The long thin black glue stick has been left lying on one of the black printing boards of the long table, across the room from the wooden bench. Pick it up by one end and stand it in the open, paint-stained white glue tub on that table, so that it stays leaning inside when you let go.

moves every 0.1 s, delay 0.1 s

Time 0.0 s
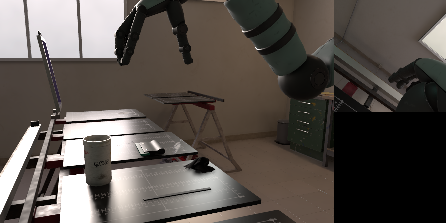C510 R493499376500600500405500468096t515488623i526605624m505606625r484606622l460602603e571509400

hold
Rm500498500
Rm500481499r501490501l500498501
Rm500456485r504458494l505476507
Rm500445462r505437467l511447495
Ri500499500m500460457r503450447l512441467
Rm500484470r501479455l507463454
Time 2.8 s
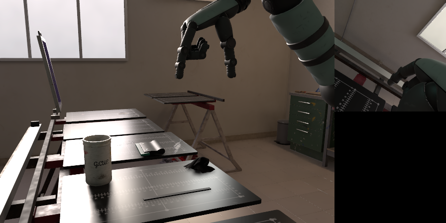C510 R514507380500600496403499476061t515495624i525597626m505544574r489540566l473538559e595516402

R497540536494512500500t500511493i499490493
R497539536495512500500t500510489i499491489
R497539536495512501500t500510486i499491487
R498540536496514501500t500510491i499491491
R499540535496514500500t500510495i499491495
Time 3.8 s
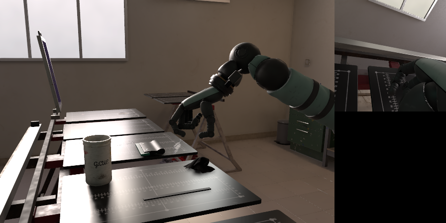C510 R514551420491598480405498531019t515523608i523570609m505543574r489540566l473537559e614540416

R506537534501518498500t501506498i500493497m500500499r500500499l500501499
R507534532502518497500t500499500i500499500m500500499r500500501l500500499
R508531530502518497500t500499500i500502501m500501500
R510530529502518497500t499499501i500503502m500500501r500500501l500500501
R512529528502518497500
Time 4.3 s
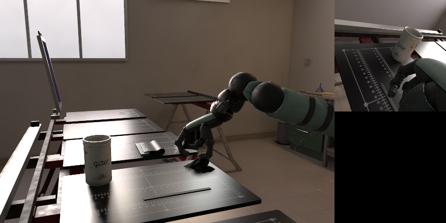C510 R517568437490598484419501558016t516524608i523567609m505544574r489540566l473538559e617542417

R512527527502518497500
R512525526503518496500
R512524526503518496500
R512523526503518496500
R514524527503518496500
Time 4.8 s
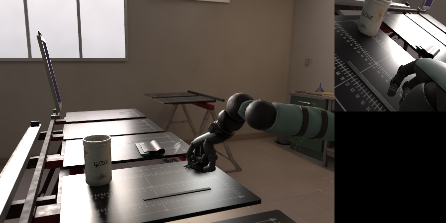C510 R524583452492599491443503582016t515525609i523568610m505543575r489540566l473538560e616542418

R514523526503518496500
R515523525503518496500
R515522525503518496500
R514519522502515497500
R510514517502511498500
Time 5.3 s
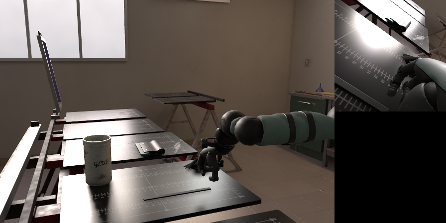C510 R533596467498600498475501597016t515525609i523568610m505543575r489540566l473538560e611537421

R506508509501507498500
R502502503
hold
hold
R499500500
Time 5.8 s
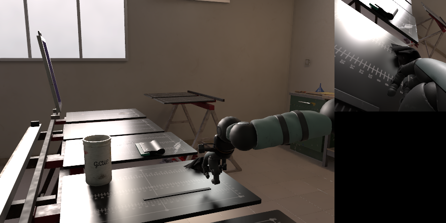C510 R536600472500600500486500599016t515525609i523568610m505543575r489540566l473538560e609535422

hold
R497502499
R490506497
R487510496
R490514497
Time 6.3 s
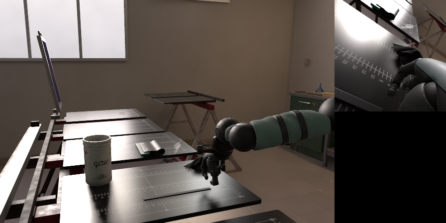C510 R534602471500600500486500599016t515525609i523568610m505543575r489540566l473538560e607533422

R495515499
R498512500
R499507500
hold
R501502500t501500500
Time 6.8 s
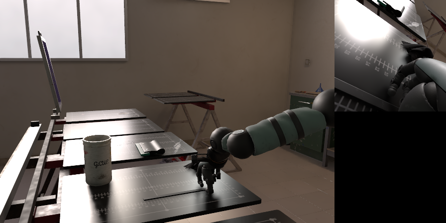C510 R531608470500600500486500599016t515525609i523568610m505543575r489540566l473538560e604529423

hold
hold
Rt500503500i500497500
R501502499t500505500i500495500
hold
R501503499i500496500
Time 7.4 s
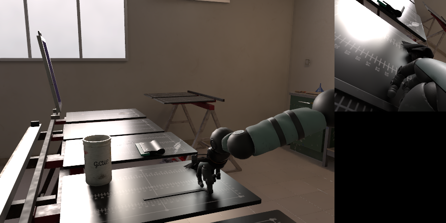C510 R531608470500600500486500599010t516528608i522564609m505543575r489540566l473538560e604530423

Ri500496500
R502503500t500501501i500496501
Rt500502501i500496501
R502504500t500503501i500496501
Rt500504500i500496500
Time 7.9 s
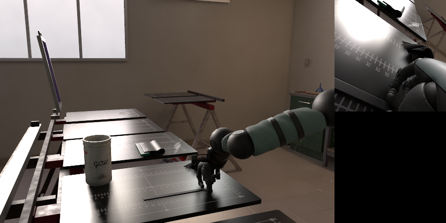C510 R531608471500600500486500599004t515531608i522558609m505543575r489540566l473538560e604530423

R502503499t500501501i500496501
Rt501503499i500497498m500500499r500500499l500500499
Rm500500497r500500498l500500498
R503503499t501505499i500496498r500500497l500500497
Rm500500497
hold
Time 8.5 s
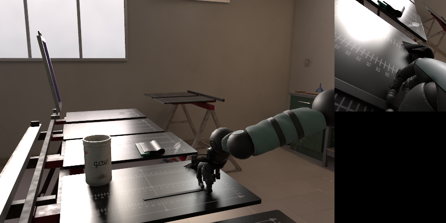C510 R531608471500600500486500599002t516533608i522556609m505544572r489540564l473538557e604530423

hold
R502502499
R502501499
hold
R502500500
R502499500
R501498500
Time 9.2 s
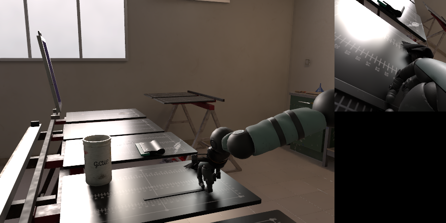C510 R531608470500600500486500599002t516533608i522556610m505544570r489540563l473538557e604530423

R500497500t501504498i500495497m500500499r500500499l500500499
R500495500t501506497i500493496r500501498
R500492500
R500489500t501508497i500492496m500500498l500501499
R499486500
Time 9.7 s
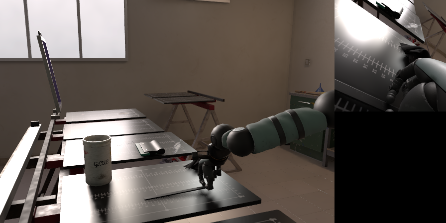C510 R531605470500600500486500599002t515533609i522555610m505544570r488541561l473538556e604530422

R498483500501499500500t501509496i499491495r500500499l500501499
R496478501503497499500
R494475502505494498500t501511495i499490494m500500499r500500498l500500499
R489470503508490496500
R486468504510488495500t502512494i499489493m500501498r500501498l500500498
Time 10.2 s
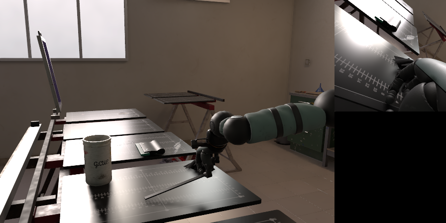C510 R529593471502600506479495598002t515533609i522555610m505544567r488541560l473539554e604530421

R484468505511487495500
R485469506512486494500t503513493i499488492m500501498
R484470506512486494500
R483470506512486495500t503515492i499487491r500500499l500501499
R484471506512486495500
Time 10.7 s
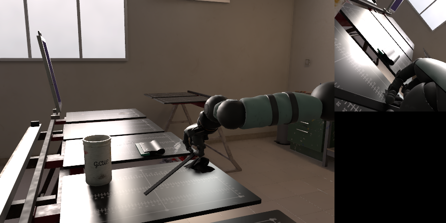C510 R520574476509595531451477584002t514533609i522555610m505545565r488542558l472539552e599524419

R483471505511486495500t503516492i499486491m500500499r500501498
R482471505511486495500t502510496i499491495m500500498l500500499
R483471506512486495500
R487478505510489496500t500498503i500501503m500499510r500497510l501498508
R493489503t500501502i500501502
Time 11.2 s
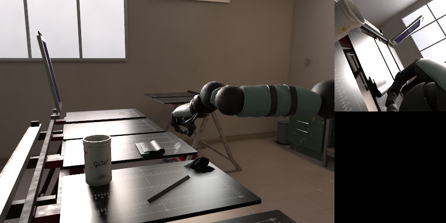C510 R512559479507586550431468565000t515540606i521549607m505545563r488543556l472540551e599523419

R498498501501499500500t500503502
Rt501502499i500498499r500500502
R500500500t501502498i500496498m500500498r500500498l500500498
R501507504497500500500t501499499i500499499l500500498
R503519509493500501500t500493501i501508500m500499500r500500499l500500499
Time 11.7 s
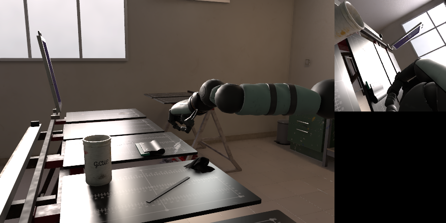C510 R510558480507585552429468562000t515540608i521550609m505544572r489540565l473538558e599523419

R505533515488501502500t500487501i501516501m500500502r500500502l500500502
R506542518485501502500t500487501i501516501
R508547520483501502500t500491500
R510548520482501503500m500500501
R511547521482501503500t500499499
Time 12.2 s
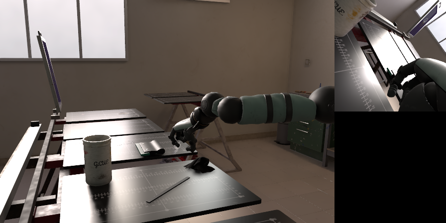C510 R514582489504597525431484571016t515525609i523567610m505544574r489540566l473538560e605530431

R511546520482500503500
R510540517484500503500
R510531513488500502500
R505517507493500502500
R502506502497500501500
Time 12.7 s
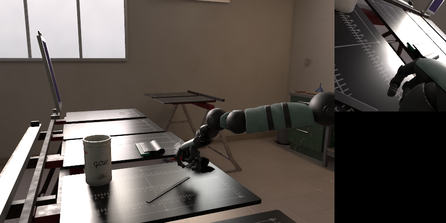C510 R519600496501600501432500573016t515525608i523568610m505544574r489540566l473538560e611533442

hold
hold
R495504494
R490508488
R490511488
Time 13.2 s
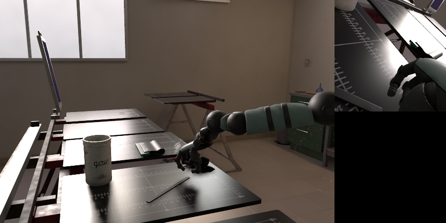C510 R518602494500600500432500573016t515525608i523568610m505544574r489540566l473538560e611533442

R495514494
R499513498
R499508499
R500504500
R500501500
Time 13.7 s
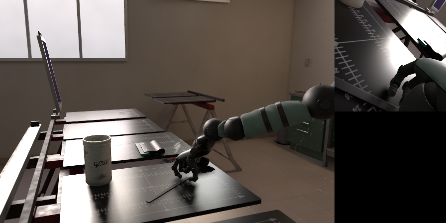C510 R516608491500600500432500573016t515525608i523568610m505544574r489540566l473538560e607529442

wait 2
Rt500503500i499497500
R500501500t500505500i499495500
hold
Ri499495500
R501501500i499495500
R501502500t500502500
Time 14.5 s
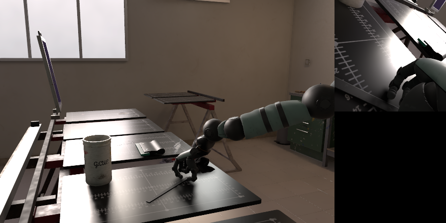C510 R516608492500600500432500573008t515530608i522562609m505544574r489540566l473538560e606528442

R501503500t500503500i499495500
Rt500503500
R501503499t500503501i499496501
Rt501502499i500498499
Rt501503499i500498498m500500498r500500498l500500498
Rt501505499i500496498m500500497r500500497
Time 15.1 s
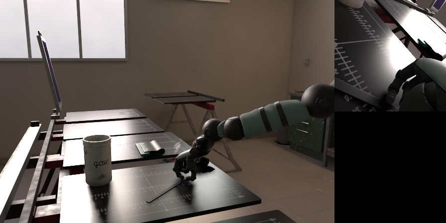C510 R515608492500600500432500573003t515532608i522556610m505544574r489540566l473538560e606528442

Rm500500497l500500498
Rm500500498l500500498
hold
hold
R502502499
R502501499
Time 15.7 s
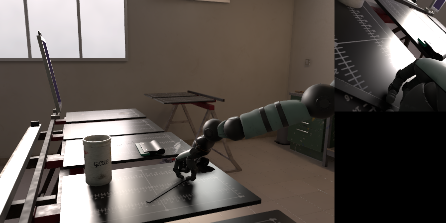C510 R515608492500600500432500573002t515533608i522556609m505544571r489540563l473538556e606528442

hold
R501500500
R501499500
R501498500
R500497500t501505498i500495497m500500499r500501499
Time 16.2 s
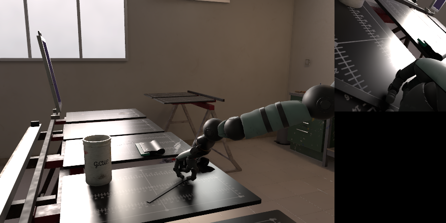C510 R516608492500600500432500573002t515533608i522556610m505544571r489540563l473538556e607529442

R499495500t501506497i500493496m500500498r500501498l500501499
R499492500
R500490499t501508497i499492496r500500498
R501487500
R500484500t501510496i499491495m500500498l500500499
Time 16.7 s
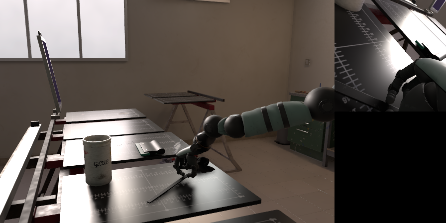C510 R516604491500600500432500573002t515533609i522555610m505544569r489541561l473539555e608530441

R499482500
R500484500t502511495i499490494r500501499l500500498
R500491500
Rt503512494i499489493m500501499r500501498
hold
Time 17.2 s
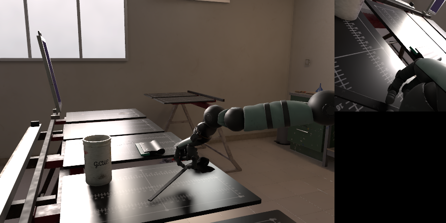C510 R516597492500600500432500573002t515533609i522555610m505544567r488542560l473539553e609532440

Rt503514493i499488492m500500498l500501499
R500499500
R500492500t503515492i499487491m500500498r500500499l500501499
R499485500
R497479500503498500500t503516491i499486490r500501498l500500499
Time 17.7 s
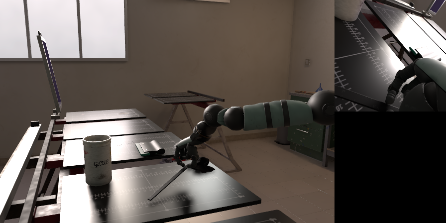C510 R516595492500600500432500573002t515533609i522555610m505544565r488542558l472540552e609532440

R494474500506495499500
R491469499509493499500
R487464500512491499500
R486463499514489498500m500501499l500501499
R485463499515488498500
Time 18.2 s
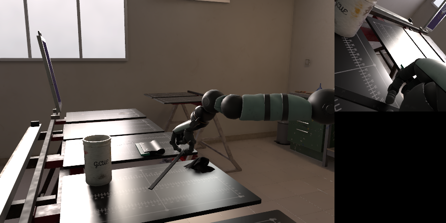C510 R511578492501599516423490563002t514533609i522555610m505545564r488543556l472540551e606530437

R485465498515488497500
R484465498515489497500
R484464499515489498500
R485465499515488498500
R485465499515488498500
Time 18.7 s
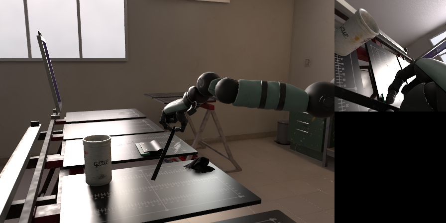C510 R503559492499591541412480543002t514533609i522555610m505545563r488543556l472541550e602526434

R484464498514489498500
R485465498514489498500
R485465498515489498500
R486466498515489498500
R486465498515489498500
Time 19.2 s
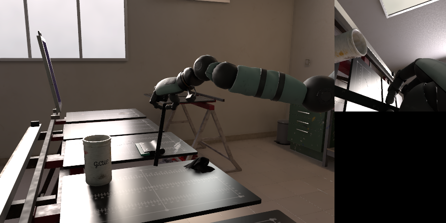C510 R494537492491575566404476513002t514533609i522555610m505545563r488543556l472541550e598521432

R487466499516489498500
R486466499515489498500
R486465499515489498500
R487465499515489498500
R490473499512491498500
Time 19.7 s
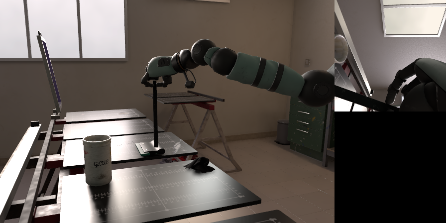C510 R486519492479556580403480489002t514533609i522555610m505545563r488543556l472541550e596518433

R492480499509494499500
R496489499505497500500
hold
R500501500
hold
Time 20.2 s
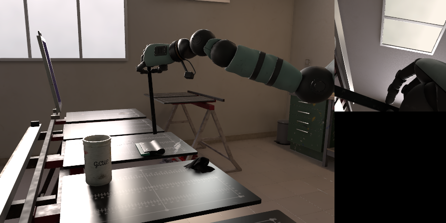C510 R483509492472544585404485477002t514533609i522555610m505545563r488543556l472541550e595516434

hold
B506496500
B517489500
Rt504517491 B528481500
B538475500
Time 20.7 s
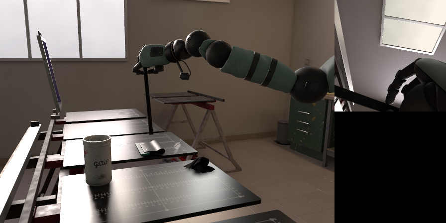C510 R477510493472544585404484477002t514533609i522555610m505545563r488543556l472541550e591516435

B545470500
B549467500
B550467500
B548468500
R500500500 B543471500
